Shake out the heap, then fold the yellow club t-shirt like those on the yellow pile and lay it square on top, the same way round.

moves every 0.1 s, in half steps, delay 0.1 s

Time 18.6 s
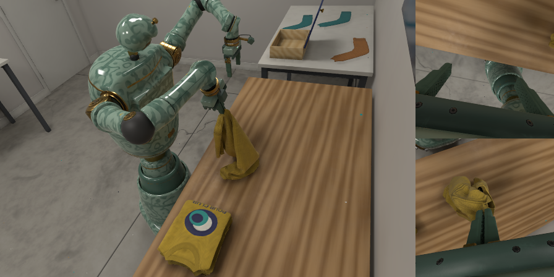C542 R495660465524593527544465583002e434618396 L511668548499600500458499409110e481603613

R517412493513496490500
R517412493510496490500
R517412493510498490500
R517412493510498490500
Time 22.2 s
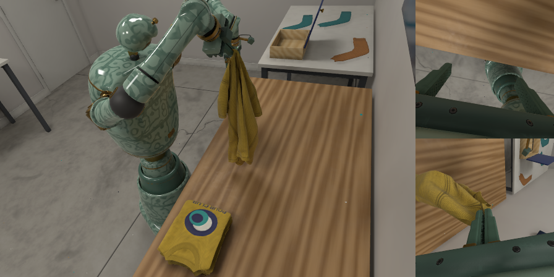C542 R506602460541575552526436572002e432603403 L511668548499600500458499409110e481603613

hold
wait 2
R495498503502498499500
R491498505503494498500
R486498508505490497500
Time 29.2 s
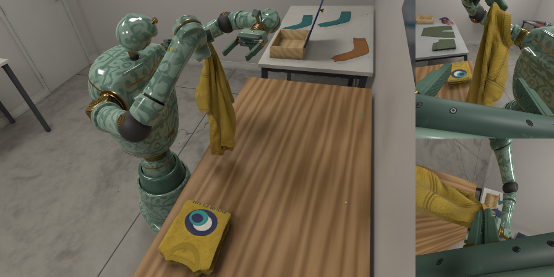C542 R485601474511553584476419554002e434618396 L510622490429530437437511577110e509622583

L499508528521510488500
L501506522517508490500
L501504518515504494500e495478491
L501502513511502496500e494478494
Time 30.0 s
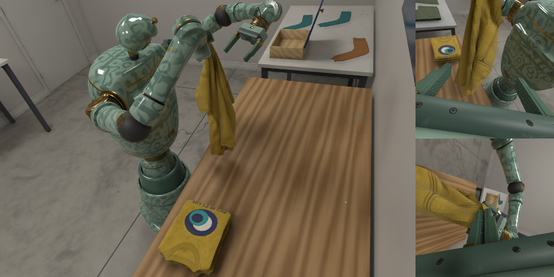C542 R485601474511553584476419554002e434618396 L510625497428550451444500583110e507614581

hold
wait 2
L496502497500500500467
L490506494500500500460
L483510489500500500460
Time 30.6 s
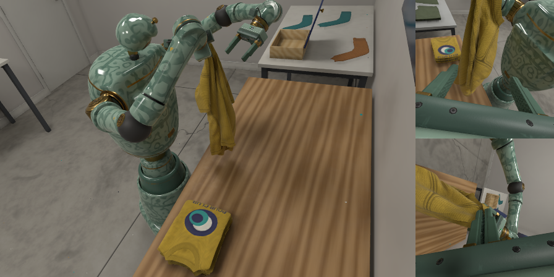C542 R485601474511553584476419554002e434618396 L509626497428550452444500583070e507614581

L476514486
L474518482
L472518483
L472516483
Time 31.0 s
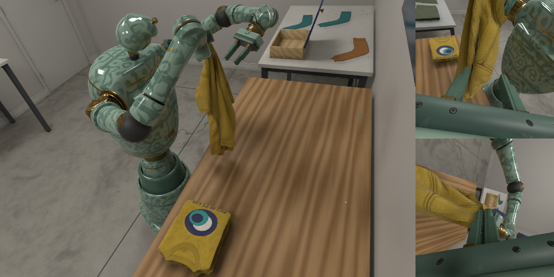C542 R485601473511553584476419554002e434618396 L504630493428550452444500583049e507615581

L472516483
L471518482
L473518481
L474518482
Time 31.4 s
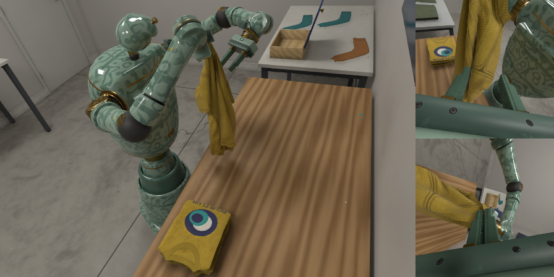C542 R485601474511553584476419554002e434618396 L499633490428550452444500583049e507616582

L472518483
L472518483
L475516484
L482512487
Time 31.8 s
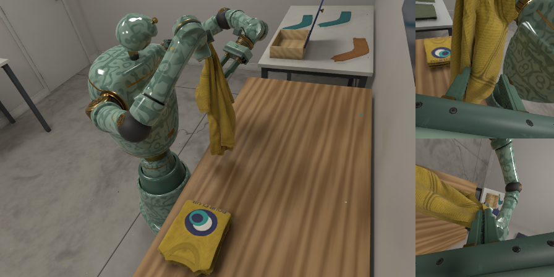C542 R485601474511553584476419554002e434618396 L493637486428550452444500583049e508618581

L486508492
hold
hold
hold
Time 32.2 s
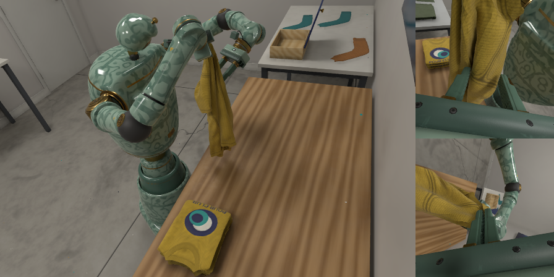C542 R485601474511553584476419554002e434618396 L491639485428550452444500583049e508618580

hold
hold
hold
hold
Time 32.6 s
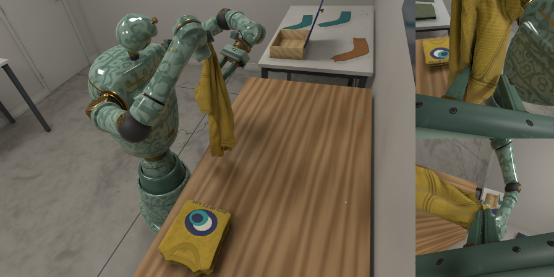C542 R485601474511553584476419554002e434618396 L491639485428550452444500583049e508618580

hold
hold
hold
hold
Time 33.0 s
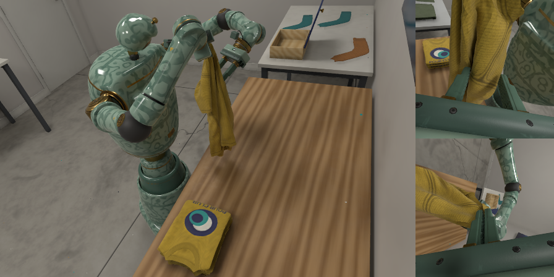C542 R485601473511553584476419554002e434618396 L491639485428550452444500583049e508618580

hold
hold
hold
hold
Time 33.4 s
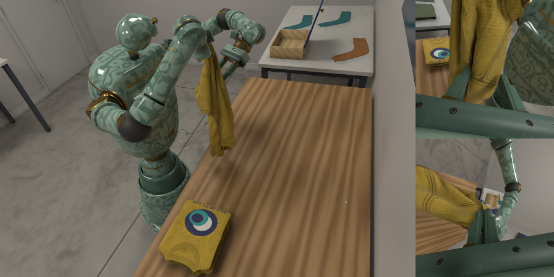C542 R485601474511553584476419554002e434618396 L491639485428550452444500583049e508618580

hold
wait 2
L497500499500500500488
L497502499500500500475
L496502497
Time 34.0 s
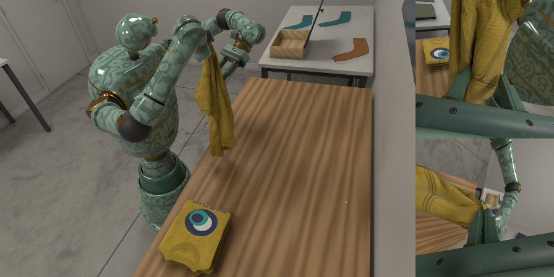C542 R485601474511553584476419554002e434618396 L491639485428550452444500583037e508618580

L495500498500500500490
L496500500500500500490
L497500499500500500493
L497500499500500500493
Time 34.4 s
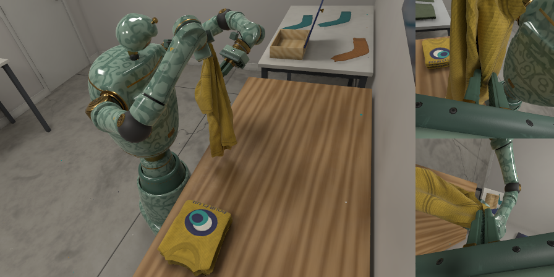C542 R485601473511553584476419554002e434618396 L491639484428550452444500583005e509618580

L496500497500500500495
L497500499
hold
hold
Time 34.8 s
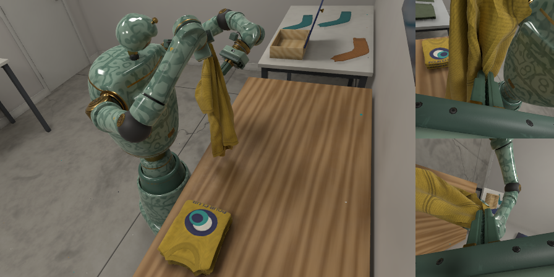C542 R485601474511553584476419554002e434618396 L490639484428550452444500583002e509618580

hold
hold
hold
hold
L497498502
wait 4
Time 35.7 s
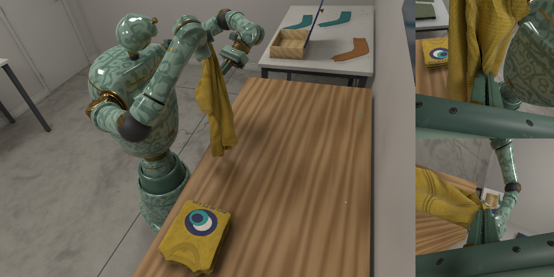C542 R485601474511553584476419554002e434618396 L490639484428550452444500583002e509618580

hold
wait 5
L502492503503496496500
L508482510507492492500
L515470515510488485500
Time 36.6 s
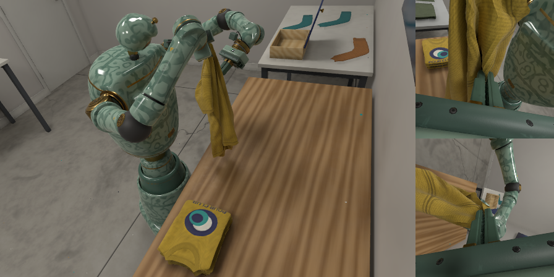C542 R485601473511553584476419554002e434618396 L491639484429551451443500582002e508618580

L520462516514486481500
L523458517515484478500
R498500501499500498540 L523458517516482475500
R498500501499500498540 L524460514516480475500
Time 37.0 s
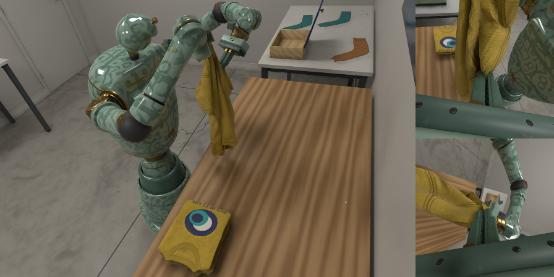C542 R485601474511553584476419554002e434618396 L495632488442564450435501576002e504610583

R498498501500500500540 L523460512517480477500e469446497
R499498498500500500531 L523460508518480479500
R497496495 L524460505516478480500
R496490489 L524464502516476480500
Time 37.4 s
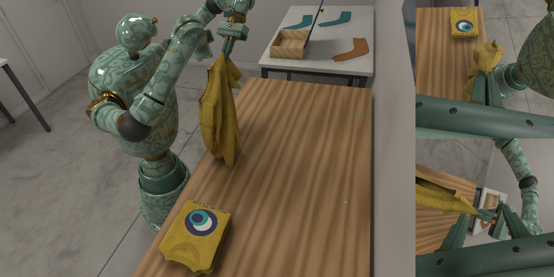C542 R485601474511554584476420554066e434618396 L500623490461579452425504567002e498599583

R496486481501502502500 L524466502515476482500
R496492472504510507500 L519474501513480486500
R497498465505520513500 L514482501509486491500
R496504456505526518500 L512488500505490493500
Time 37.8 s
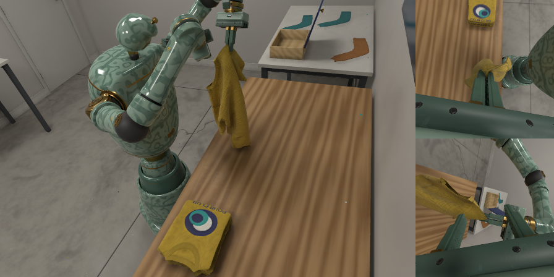C542 R484599469513553584481418554066e431618393 L506616490481588456416508553002e492590579

R496508447506528519500 L510488501503492494500
R493512442505526518500 L509488500503492494500
R493514438505528518500 L509490500503492494500
R492516440506528519500 L507492501505492493500
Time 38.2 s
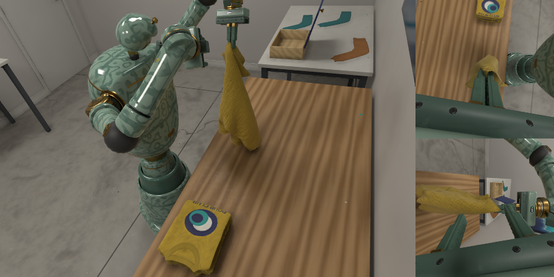C542 R483601459522552583501415553066e424620388 L508614491487590458413510549002e490588578

R494518444506528519500 L505494502506492494500
R495518455506528519500 L504496503504492495500
R496518461507526521500 L503496501503492494500
R497520470508522523500 L503496501
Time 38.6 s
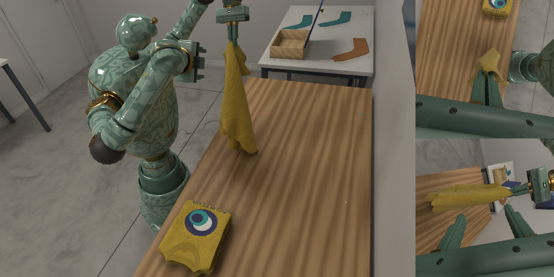C542 R482605447532551580524414546066e415624382 L510613491493592461411512544002e488586576

R495520475510520526500
R495520478513518527500 L502498499500498500500
R495522478513516527500 L503498501
R496524480512516525500
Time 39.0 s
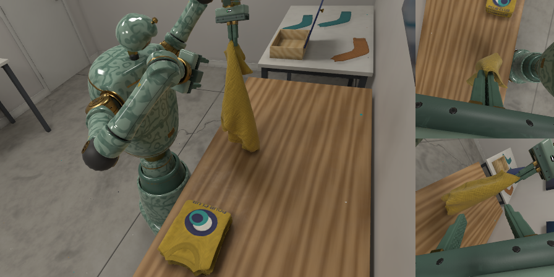C542 R481610441535551579548418532066e409627379 L510613490496592462410514542002e488585576

R497526479512518525500 L500498500499498498500
R496528480513518527500 L500498500
R496530480511518528500 L500498500
R496532481510516526500 L500498500502498499500
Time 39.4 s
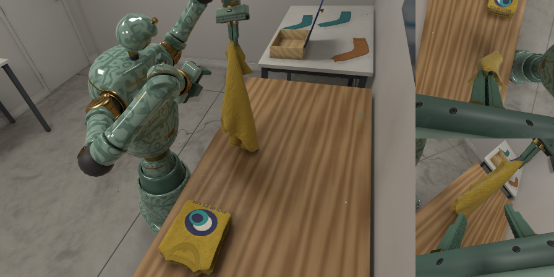C542 R481615437535551579565426519066e406630378 L511613490497592461410515541002e487585576

R497532483513516527500 L500498500
R497534483513518527500 L500496500499498498500
R496536484513518527500 L501498502499498498500
R495538487512516525500 L501498502
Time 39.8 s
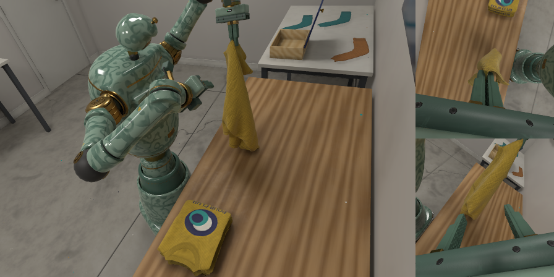C542 R480622433535551579580440503066e402633376 L511613490498592462410515540002e487585576

R497538486512518525500 L500498500500498500500
R498540488511518528500e479508496 L500498500e506506499
R498542488511518528500 L500498500502498499500e509510500
R497542490513516527500 L501498502501498497500
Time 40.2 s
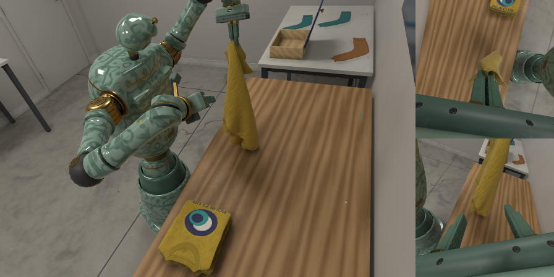C542 R480630430535551579590458487066e398636375 L511612490499592462409515540002e488585576

R498542492512516525500
R498546492512518525500 L498498501499498498500
R497546495513518527500
R498546497513518527500 L500498500500498500500
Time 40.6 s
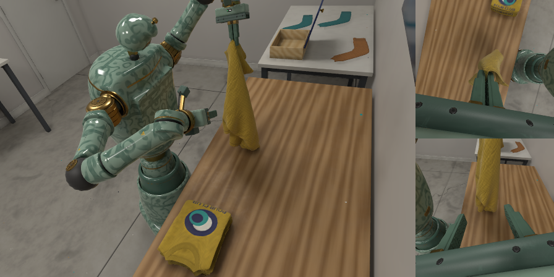C542 R479641427535550579594481470066e393640375 L511612490501592462409516538002e488586576

R499544498509516525500
R499536498508512518500
R499524498505508513500
L498500501499498498500
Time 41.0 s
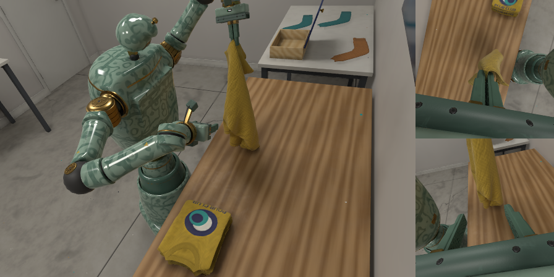C542 R479649427535550579592497461066e392642374 L512612490501593462409516538002e488586575

R498502501
L498498501500500500500
hold
hold
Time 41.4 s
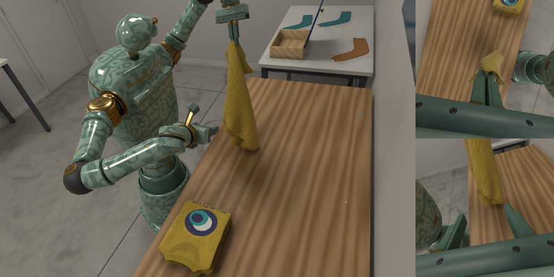C542 R479650427535550579591500459066e391642374 L511612490501593462409517537002e488586576

hold
hold
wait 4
R501500506502502499500 L502498499498496501500
R504502511502504499500 L503496498499492503500
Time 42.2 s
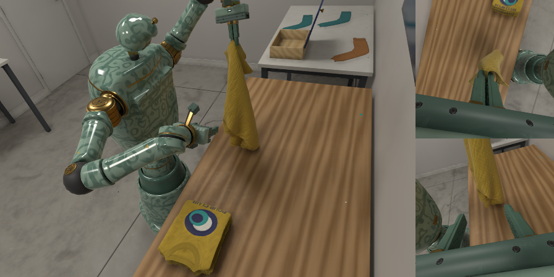C542 R479650427535550579591500459066e391642374 L512612490501593462409516537002e488586576

R507506517502508499500 L507494496497486504500
R509506520503510496500 L510494492496482505500
R509506525504510495500 L510494490495480507500
R510506526505510497500 L510494490493480508500
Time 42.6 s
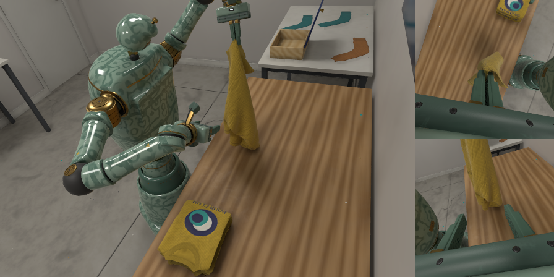C542 R481652432542548578588499453066e390644374 L514611488502592460404513525002e488585574

R513508527503512498500 L513494490493480508500
R513508527503512498500 L513494490495480507500
R511508528504510495500 L512494489495478507500
R510508526504510495500 L510492490495478507500
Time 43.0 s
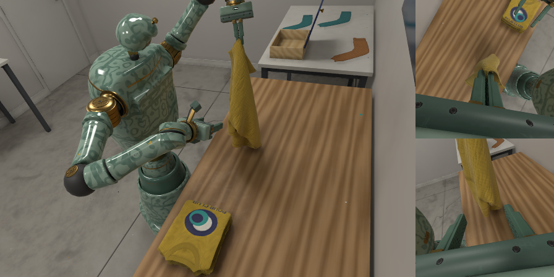C542 R484654437548545575585499447066e391645374 L516610486503590457401509512002e489586573

R510508526505512497500 L511492491493478508500
R511508528503512498500 L511492491493480508500
R511508528503512498500e504496500 L513494490495480507500
R512508525503510496500e507494501 L513494490495478507500
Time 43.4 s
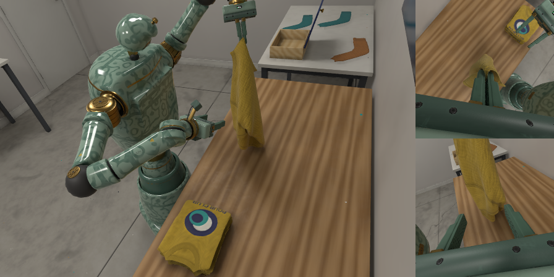C542 R487656442555542572580499440066e391646374 L519609484505589454400503496002e489586572

R512508525503510496500 L510492490495478507500
R510508526505512497500 L510492490495480507500
R511508528505512497500 L513494490495480507500
R510508526503512496500 L513494490493478508500
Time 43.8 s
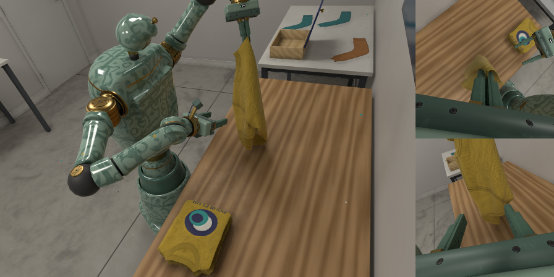C542 R490658448562538569574499433066e393645375 L522608482507588452402497480002e489585570

R510508526503510496500 L511492491493478508500
R510506526503510498500 L511492491495480507500
R510508526503510498500 L513494490495480507500
R510510526505512497500 L513494490495478507500
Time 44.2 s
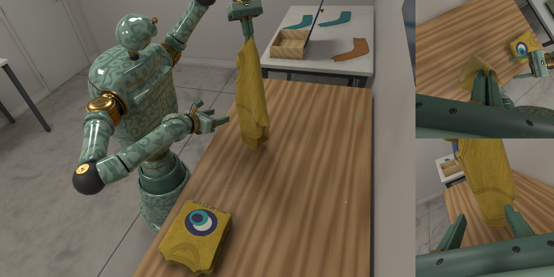C542 R493660454569535564568499427066e398644375 L525607479510586450407490464002e489585567

R508510527503510498500 L511494491495480507500
R509506525503510496500 L510492492494482506500
R506504519503508496500 L508494493496484505500
R504502511503506498500e510510501 L504496495497490504500
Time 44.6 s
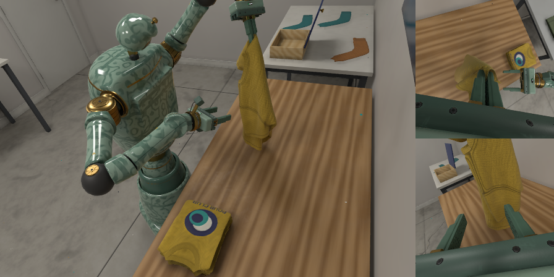C542 R495661459574532560563500422066e402647376 L527606477512585449413484453002e489585566

R501500506
L500498500
hold
L498498501500498500500
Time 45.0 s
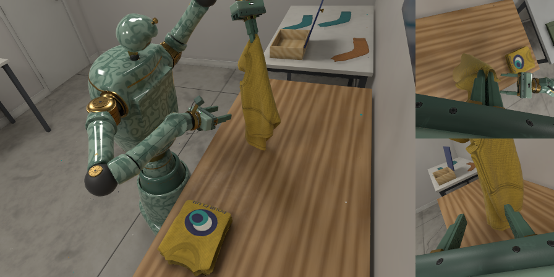C542 R495661460575531559562500421066e403648376 L528605477513585449415483451002e489585565

R500500500
hold
hold
hold
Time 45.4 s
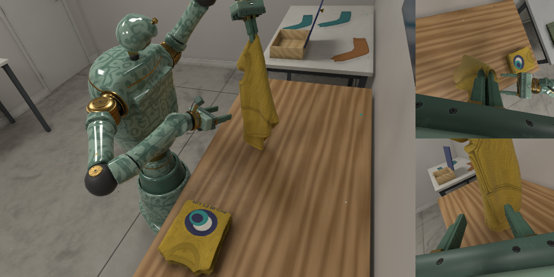C542 R495661460575531559562500421066e404648376 L528605477513585449415483450002e489585565

hold
hold
hold
hold
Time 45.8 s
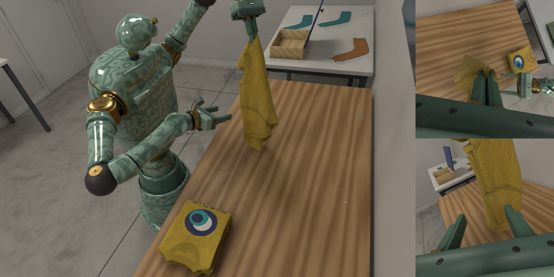C542 R495662460575531559562500421066e404648376 L527605477513585449415483450002e489585565

hold
hold
hold
hold
hold
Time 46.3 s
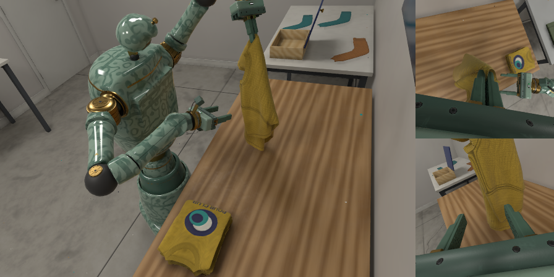C542 R495661460575531559562500421066e404648376 L527605477513585449415483450002e489585565

hold
hold
hold
hold
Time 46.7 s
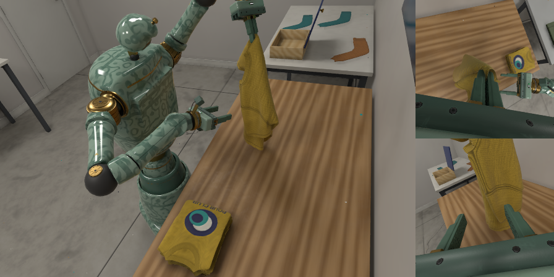C542 R495661460575531559562500421066e404648376 L528605477513585449415483450002e489585565

hold
hold
hold
hold
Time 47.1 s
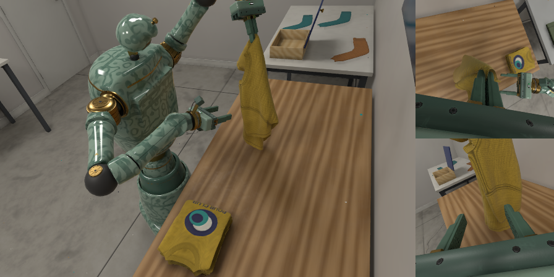C542 R495661460575531559562500421066e404648376 L528605477513585449415483450002e489585565

hold
hold
hold
hold
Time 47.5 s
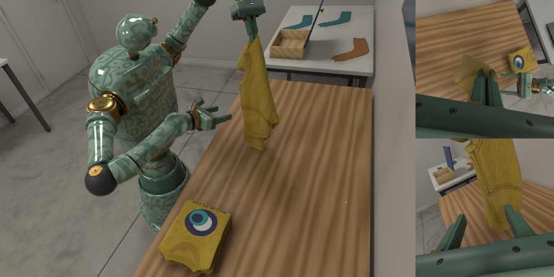C542 R495661460575531559562500421066e404648376 L528605477513585449415483450002e489585565

hold
hold
hold
hold
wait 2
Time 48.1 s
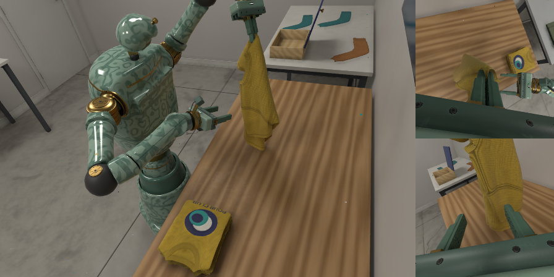C542 R495661460575531559562500421066e404648376 L528605477513585449415483450002e489585565

hold
hold
hold
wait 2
R504500500498502501500 L496500497498498505500
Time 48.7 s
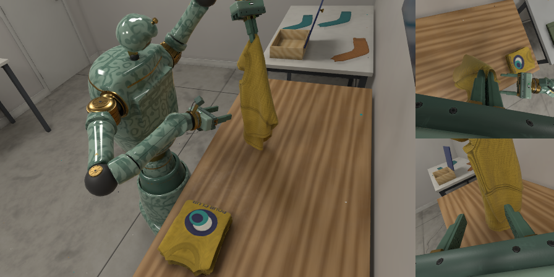C542 R495661460575531559562500421066e404648376 L528605477513585449415483450002e489585565

R509502500498506501500 L494500494496496509500
R512504498499508503500 L495498491492494511500
R512504498497508504500 L494498490492494514500
R512502498497508502500 L492498490493494513500
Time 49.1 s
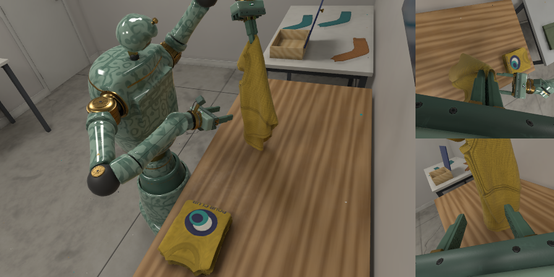C542 R497662459577532556559501419066e405649377 L527606476510584447417477448002e490586565

R513502499498508501500 L492500490493494513500
R513504499499508503500 L492498490493492513500
R512504498497510504500 L494498490493492513500e500500500
R512502498497508504500 L491498489493494513500e489490497
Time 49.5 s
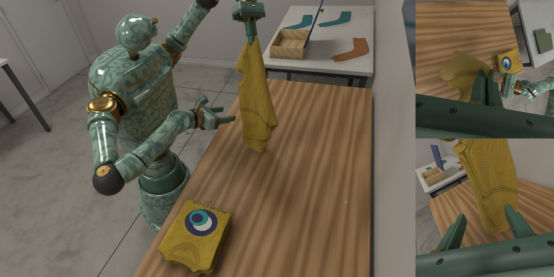C542 R501663459579535550553500415066e409651378 L525606473504582443424466445002e491587564

R512502498497508504500 L491498489491494512500e483484498
R512504498498508501500 L492498490492494511500e485486497
R512502500498506501500 L494498494494496510500e486488496
R504502500498504501500 L498498497497498506500e491492496
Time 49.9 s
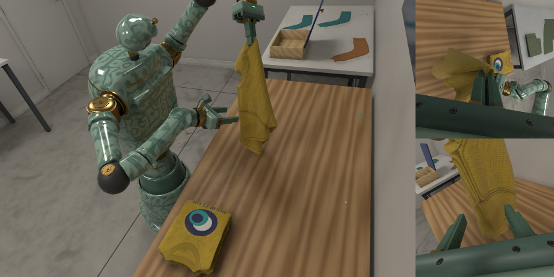C542 R503664458582537545548500412066e413651379 L524606471499579439429457444002e488584563

R500500500
L497498499
hold
hold
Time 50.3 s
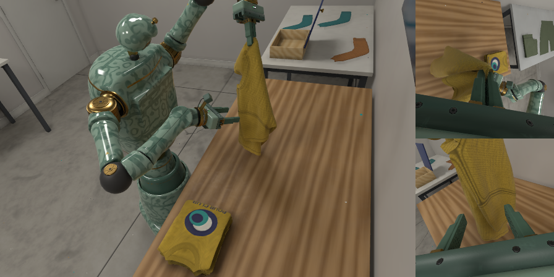C542 R504664458582537543547500412066e413651379 L524606470498579438431455444002e487583563

hold
hold
hold
hold
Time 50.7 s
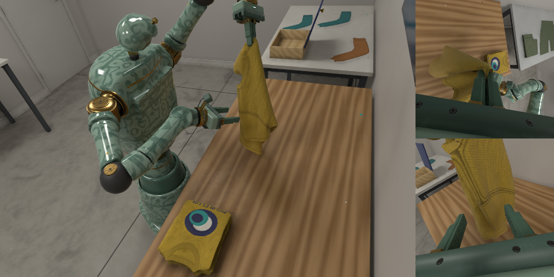C542 R504664458582537543547500412066e413651379 L524606470498579438431455444002e487583563

hold
hold
hold
hold
hold
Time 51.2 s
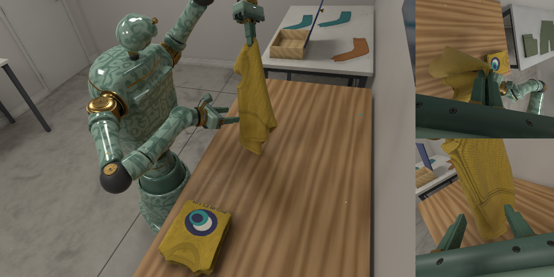C542 R504664458582537543547500412066e413651379 L524606470498579438431455444002e487584563

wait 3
R505502504
R509504509
R517508514
R523510517500500500495
